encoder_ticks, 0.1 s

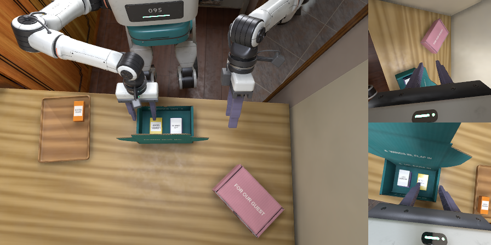R joints 122 23 -103 96 -79 82 -105, 506 -76 115, 32 -2 -95, -7 -100 0, 62. L joints 134 38 -100 84 -80 84 -49, 580 204 289, 57 -5 -82, 82 -7 57, 42. Torso joints 207. Base. Camera 736 45 983, -22 3 -98, 9 100 1
3437,2311,875,3142,1152,2984,852,62,3569,2481,909,3005,1133,3004,1488,42,207,0,0,2048

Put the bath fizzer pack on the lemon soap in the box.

3447,2414,875,3203,1158,3008,809,62,3570,2480,909,3004,1133,3004,1488,42,207,0,0,2048
